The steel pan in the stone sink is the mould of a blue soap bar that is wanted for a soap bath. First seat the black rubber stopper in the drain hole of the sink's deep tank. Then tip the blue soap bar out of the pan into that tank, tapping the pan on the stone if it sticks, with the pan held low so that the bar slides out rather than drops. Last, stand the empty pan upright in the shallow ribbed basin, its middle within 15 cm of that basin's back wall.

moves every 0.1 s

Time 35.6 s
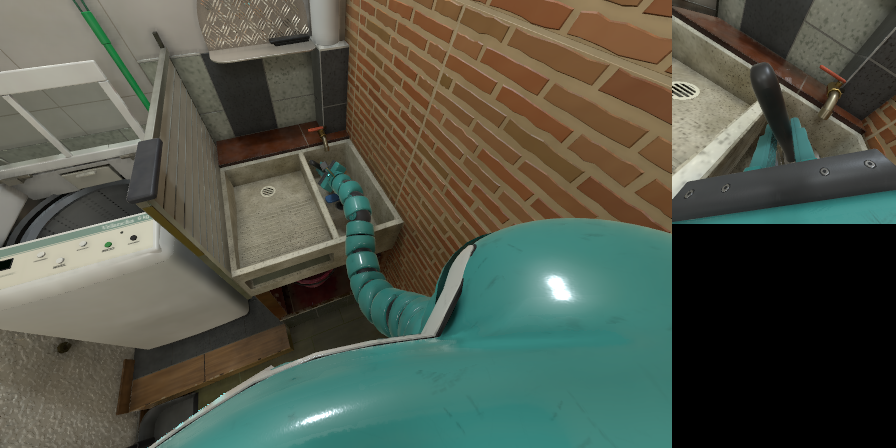C556 R482663434452528583557437553020e516656325

hold
R504492502500503502500
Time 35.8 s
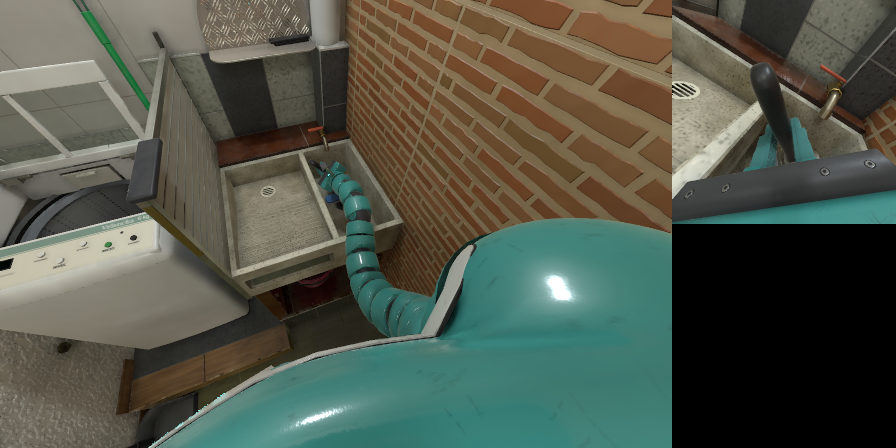C556 R482663434452528583557437553020e516656325

R509486504499506505500
R514479506498510509500
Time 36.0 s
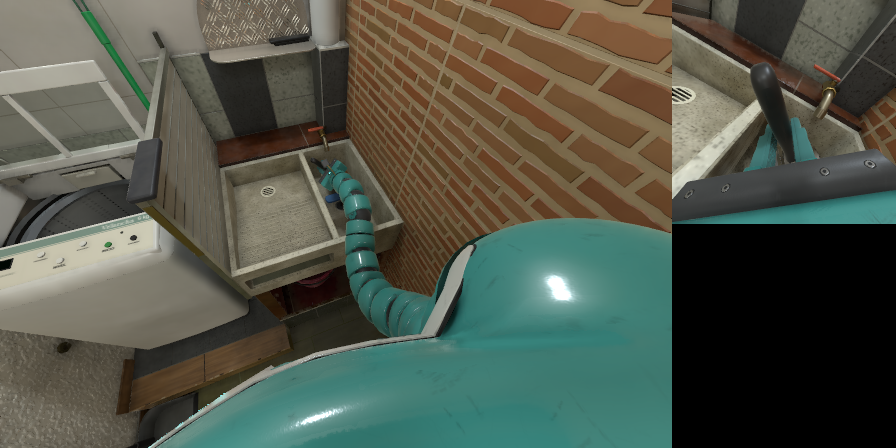C556 R484660435455527585561440552020e515655325

R517475507498512512500
R520471508497512513500
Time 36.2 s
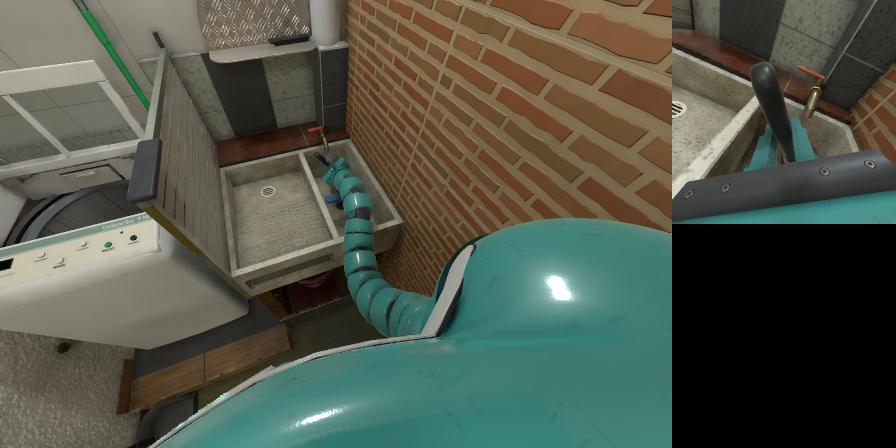C556 R487655436460525588571447547020e513653325

R521470507495512514500
R521470505494511514500
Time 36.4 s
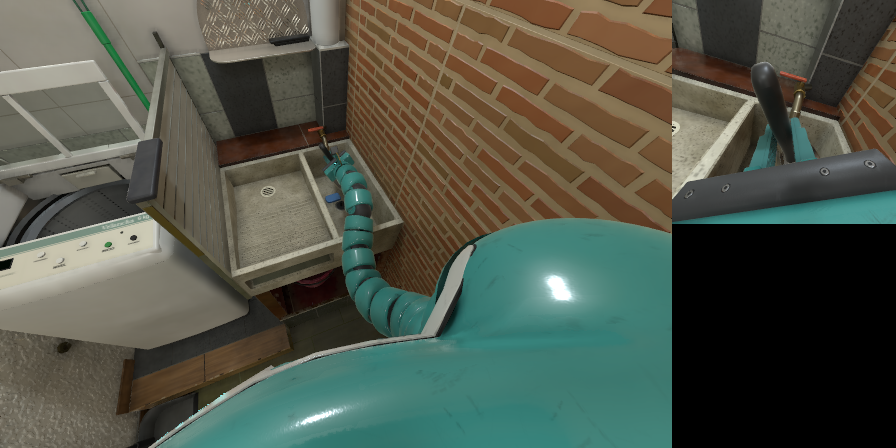C556 R492650438465525590580457543020e512649326

R519470503494510514500
R518471501494509514500
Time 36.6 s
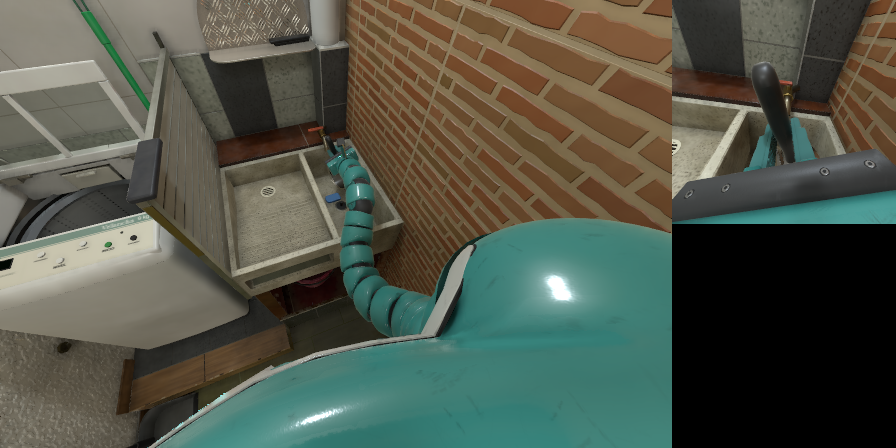C556 R496644439468526591587468539020e511645327

R515472500493509515500
R512475499492508515500
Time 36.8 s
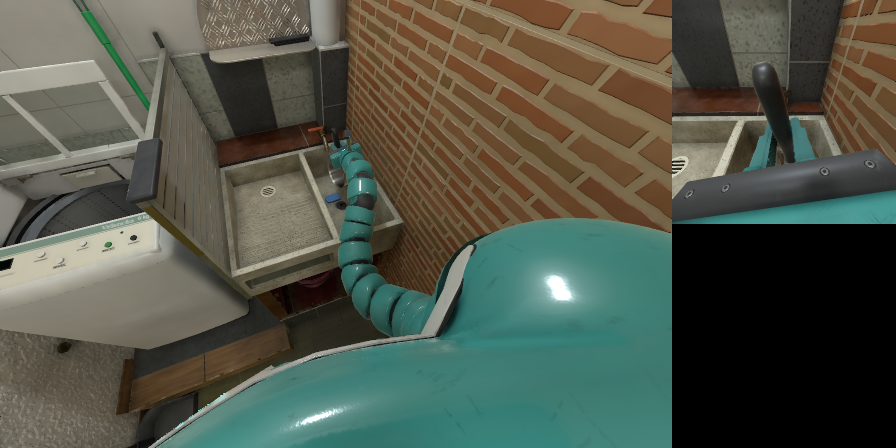C556 R500638439471527592592481534020e510640328

R510476498492508515500
R510477498493508515500
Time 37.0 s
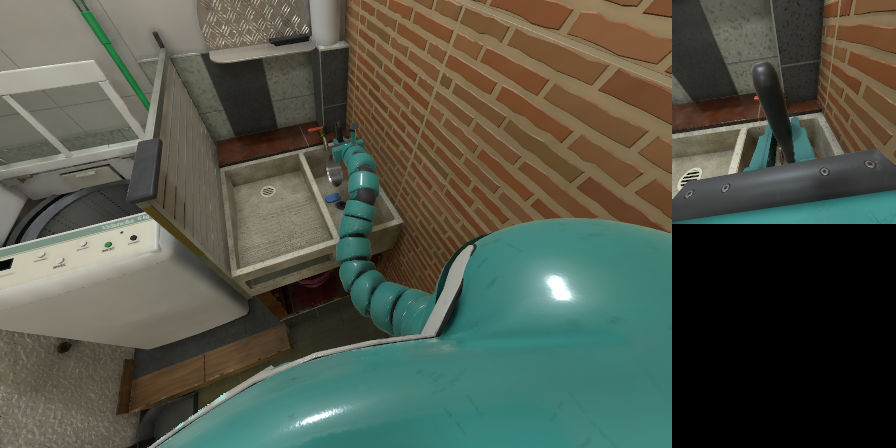C556 R502634439473530592595493530020e508636329

R508478498493507515500
R507478498493507515500
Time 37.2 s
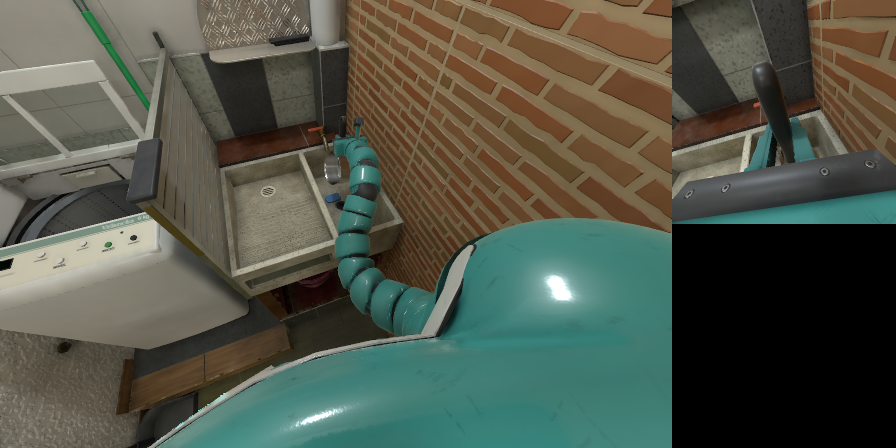C556 R504630439475532591597506525020e508631330

R505477497493507516500
R501479496493507516500
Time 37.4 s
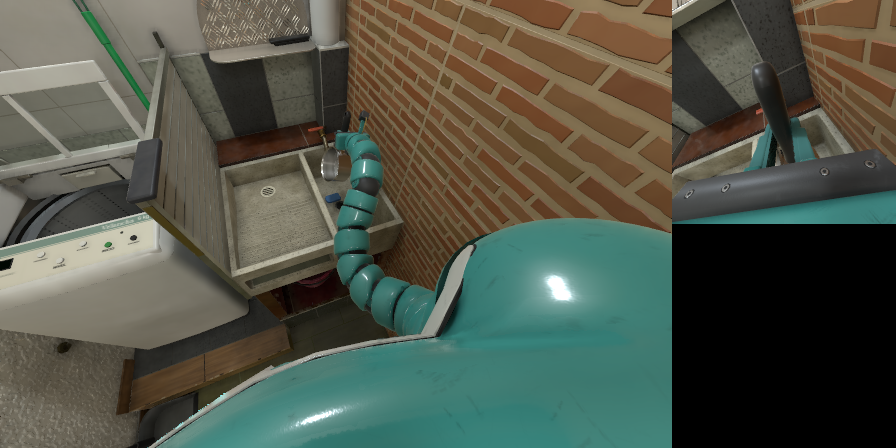C556 R505625438475534591596519519020e507627331

R497481496493507516500
R493483497494506517500
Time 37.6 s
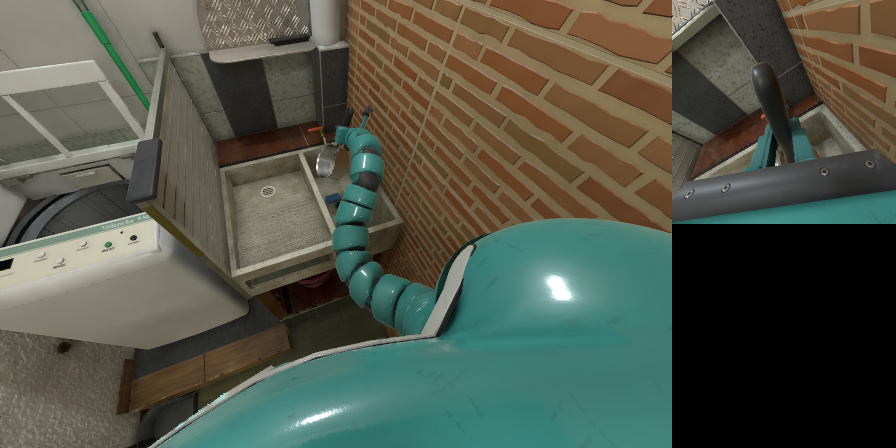C556 R505622438476536590594531513020e506623331

R489486497495506518500
R484490497495506518500
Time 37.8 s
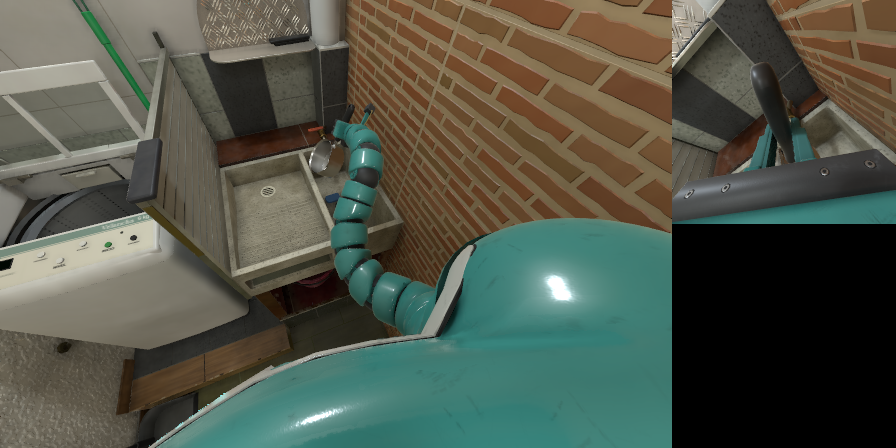C556 R503619438475536590590543508020e505620331

R478494496496506518500
R472503496496506519500
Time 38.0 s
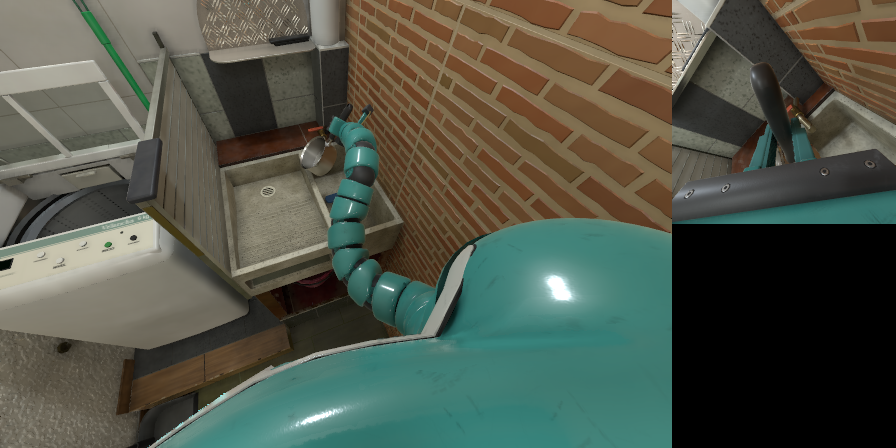C556 R499618437474535590584555502020e502619330

R465512495497506519500
R459521494497505517500
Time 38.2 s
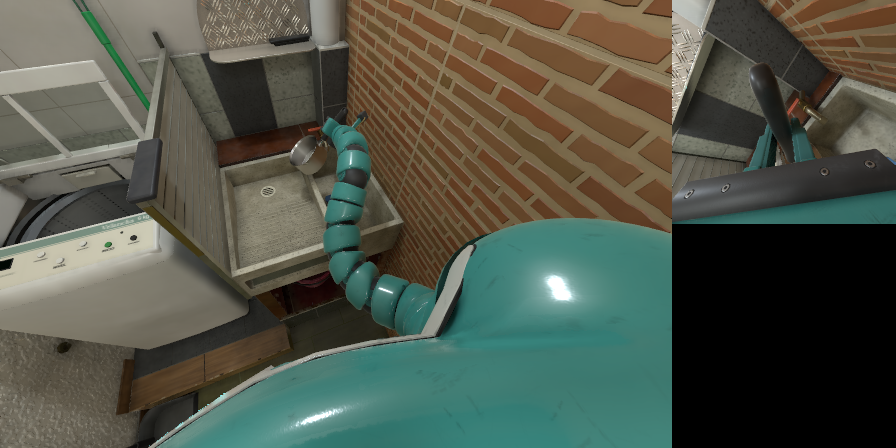C556 R492621437474534591575566497020e499620328

R457527494498505516500
R458531494498504515500
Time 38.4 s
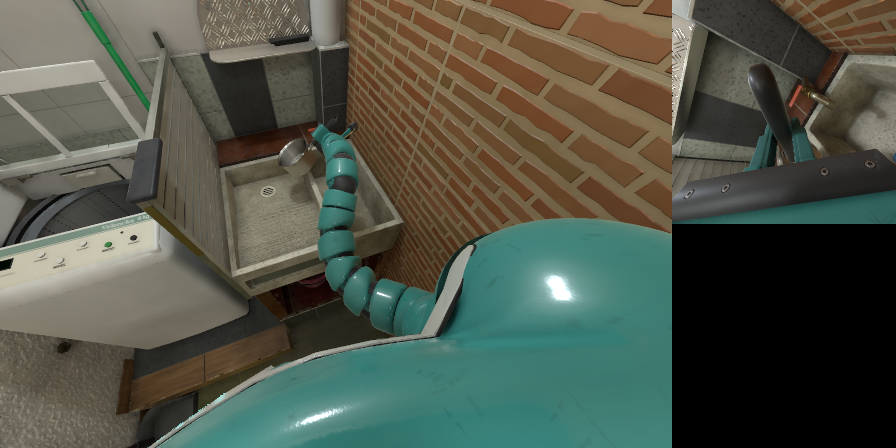C556 R484626437474532591567574493020e495623325

R458535493498503514500
R460536493498502513500
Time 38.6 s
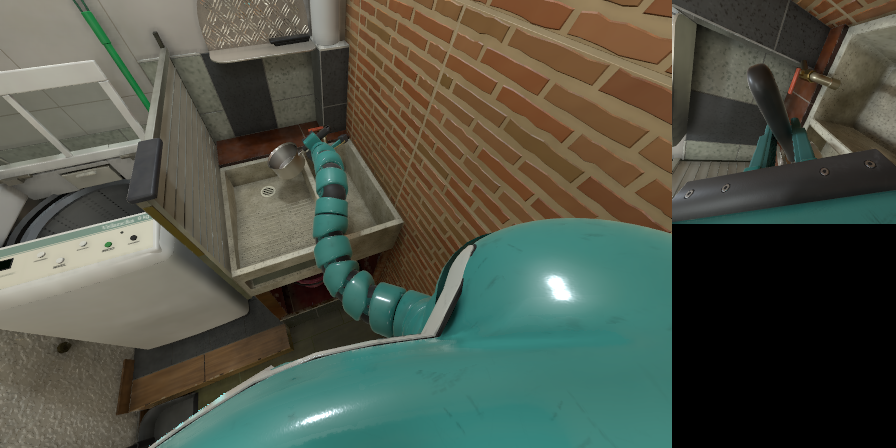C556 R475634436474530592559580491020e493628322

R460536494498500512500
R461535496498498512500
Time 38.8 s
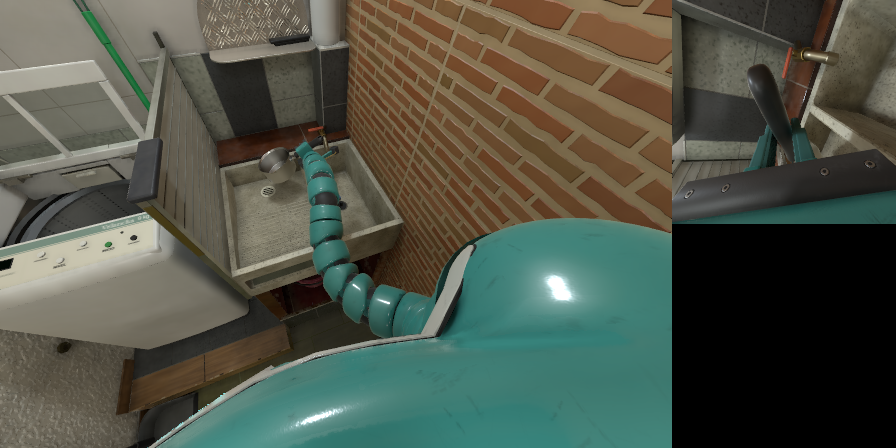C556 R467641435472529592552585489020e491632321

R459537497497496512500
R460538498497493511500e507526513
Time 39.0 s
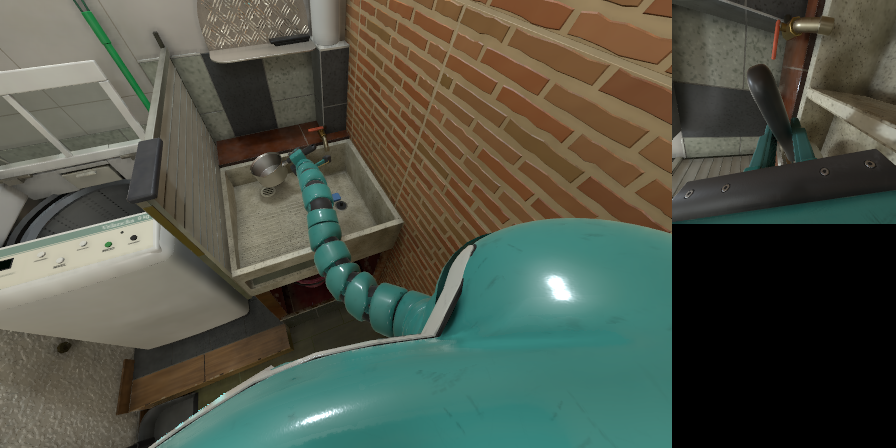C556 R458649435468528590545589488020e492637323

R461537498497491511500
R465534497496492510500
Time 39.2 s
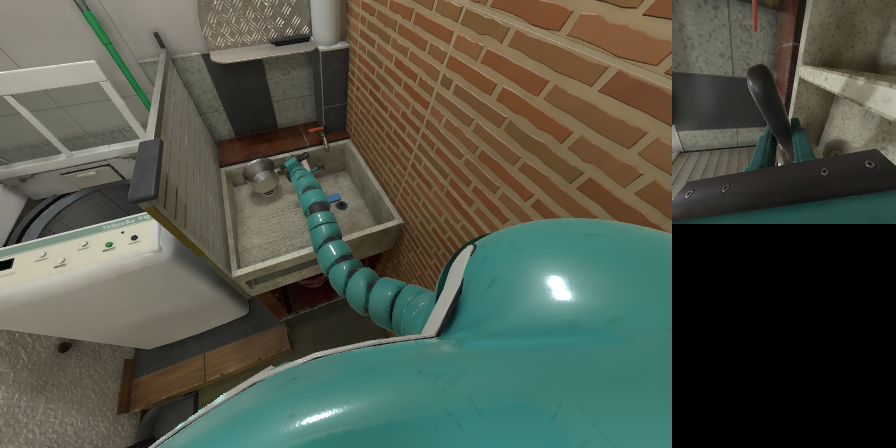C556 R450658435461527588538592489020e494642326

R471531496496493510500
R476527495497494508500
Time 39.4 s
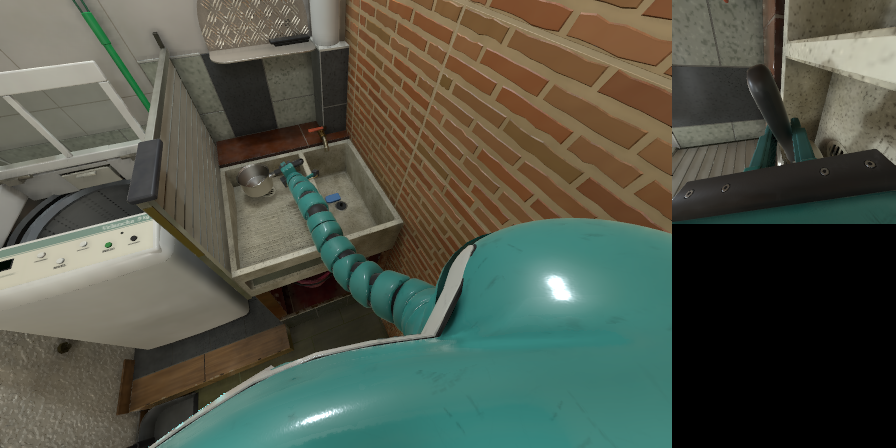C556 R443664435455526586532594489020e495644329

R483523497497495506500
R489518498
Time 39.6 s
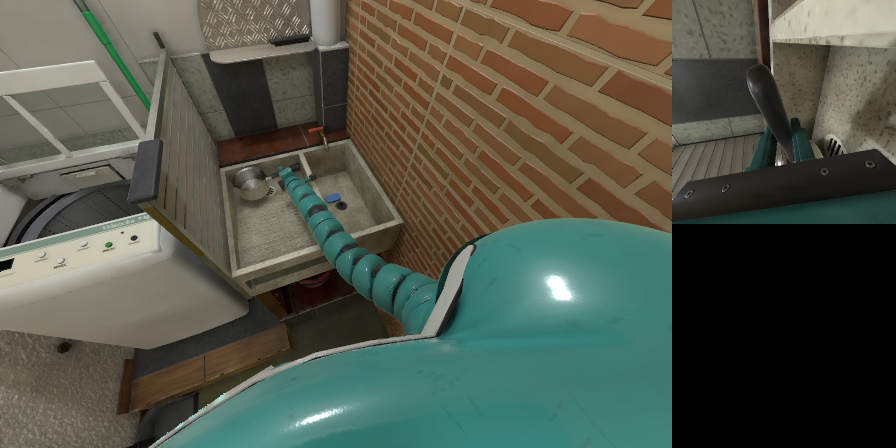C556 R439670434451525583529595488020e497645332

R496515501
R497512501
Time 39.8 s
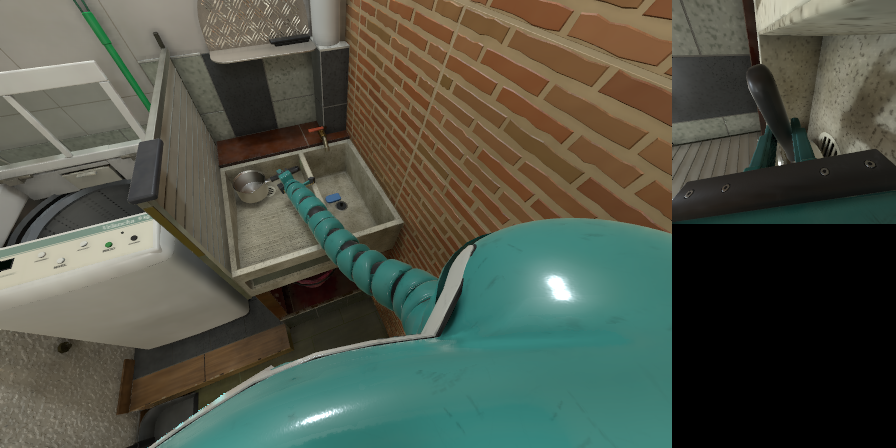C556 R438673435450525583528595488020e497645333

R498510500
R498506499
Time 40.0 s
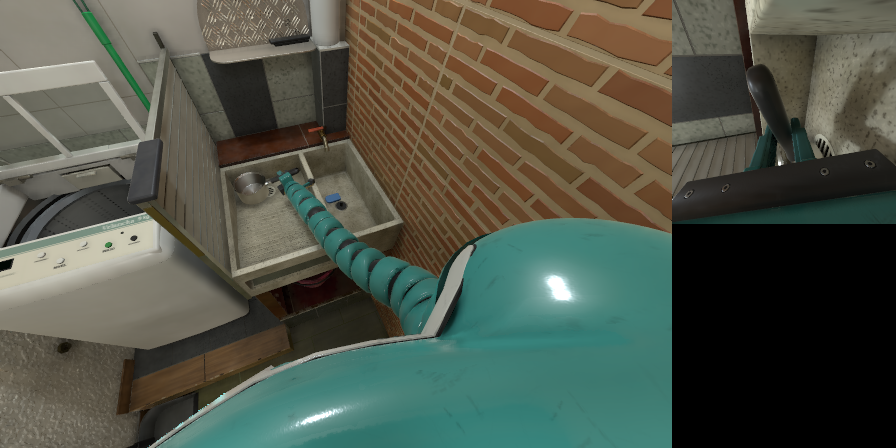C556 R438676435450526583529595488020e497646334

R499503500
hold
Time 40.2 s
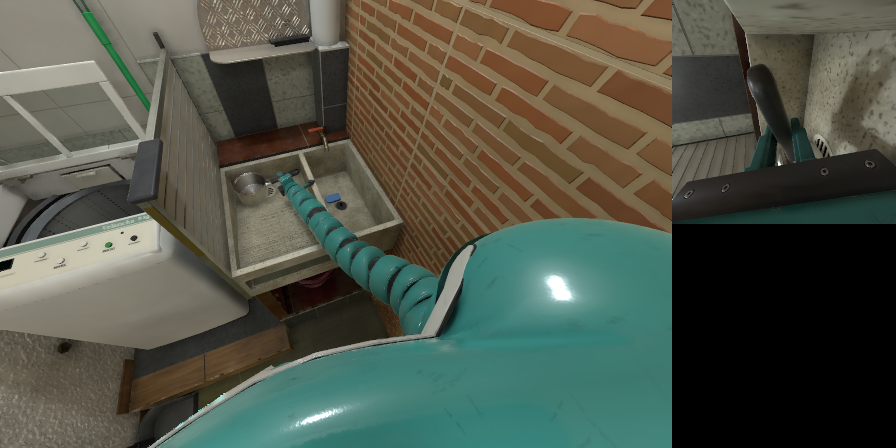C556 R438677435450525583527596488020e498647335

hold
hold
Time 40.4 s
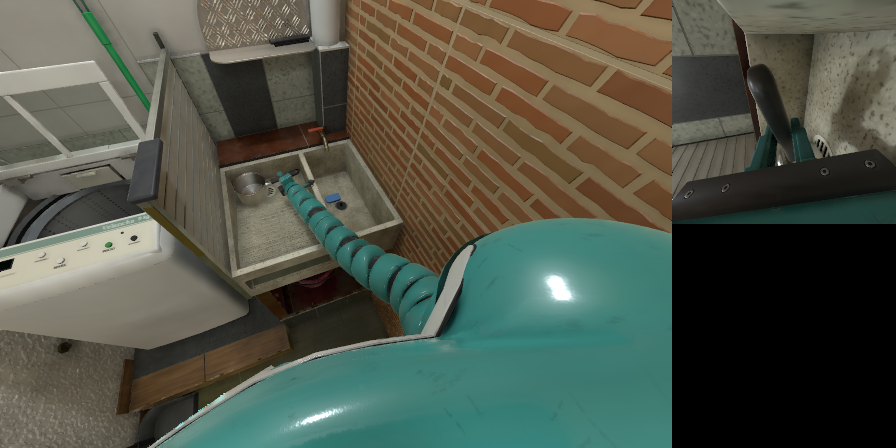C556 R438677435450525583527596488020e498646336

hold
R500500499499500500535
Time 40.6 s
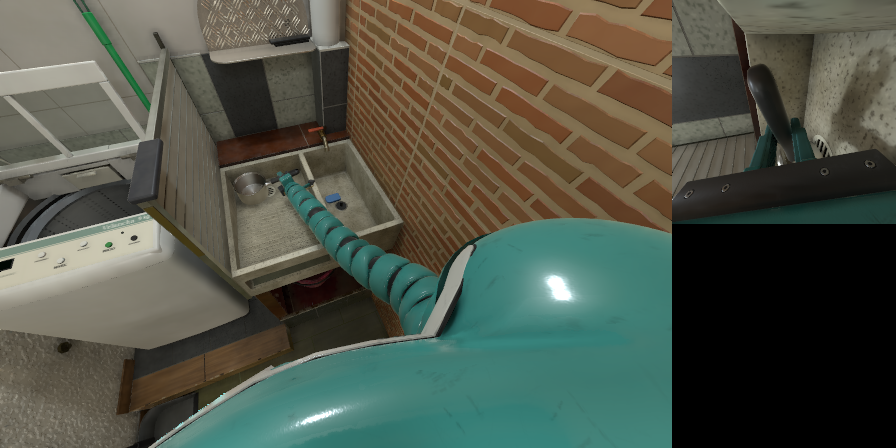C556 R438677436450525583527596488020e498646336

hold
hold
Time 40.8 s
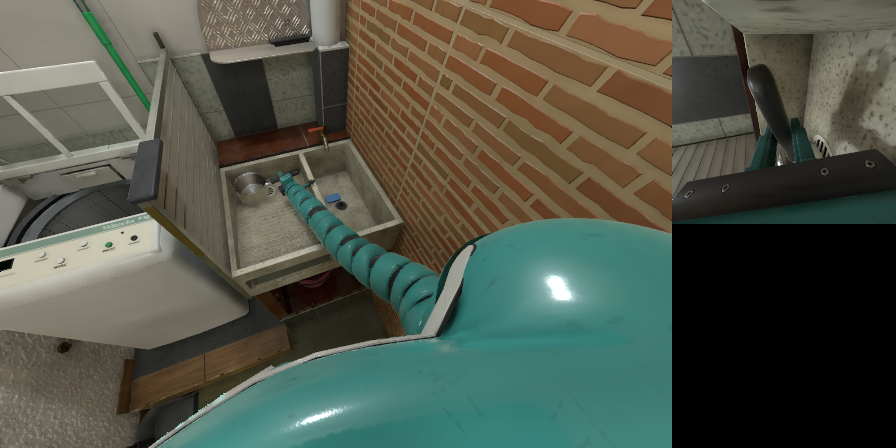C556 R438677436449525583527596488021e498646336

hold
hold
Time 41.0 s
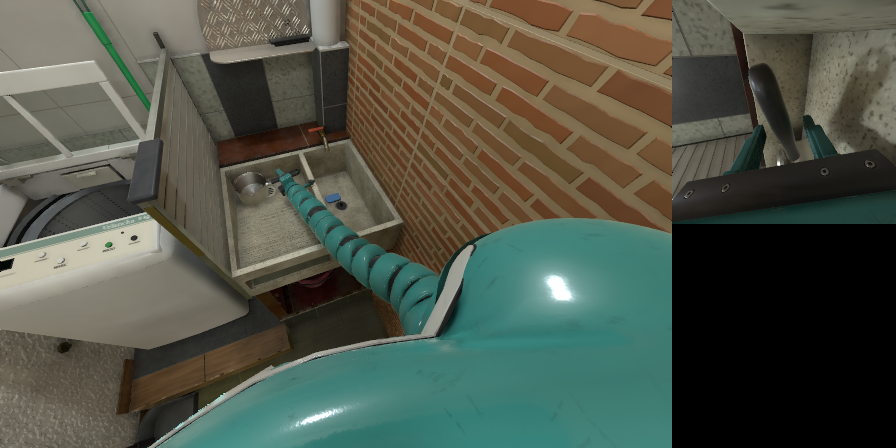C556 R438677436450525583527595487055e498646336

hold
R501498495499501499500
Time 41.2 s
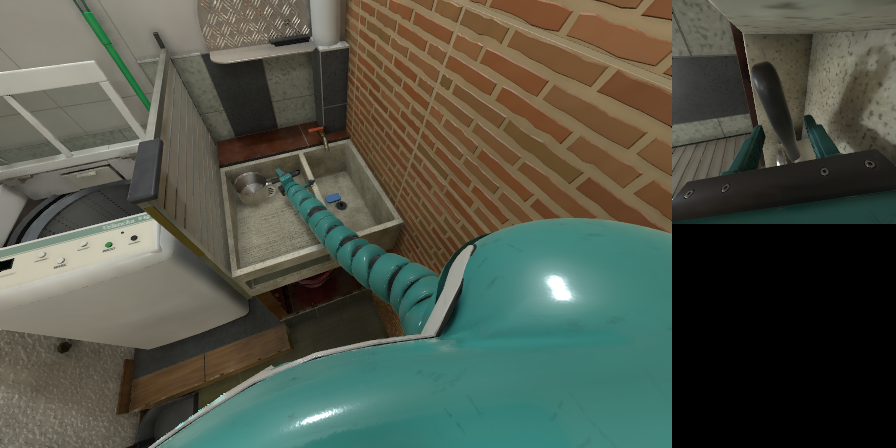C556 R438677435450526583527595487055e498646336

R505497489498502499500
R508493483496503499500
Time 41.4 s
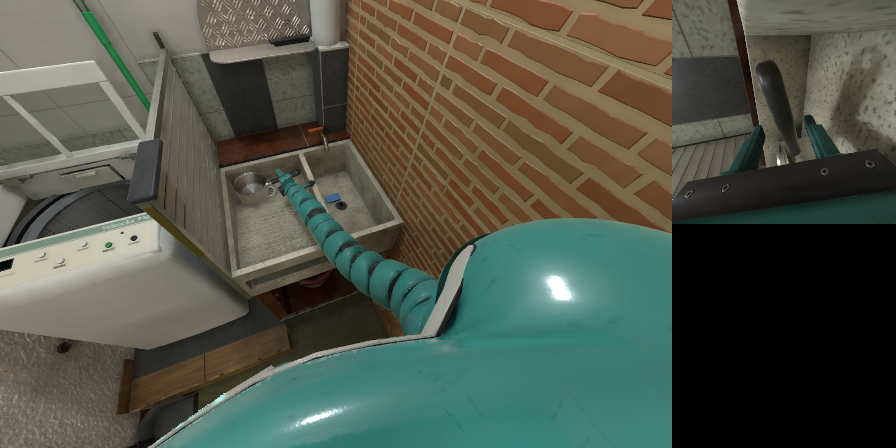C556 R439676433451528583528595485055e497647333

R512491477492503497500e490498470
R514483475490504496506e484488467
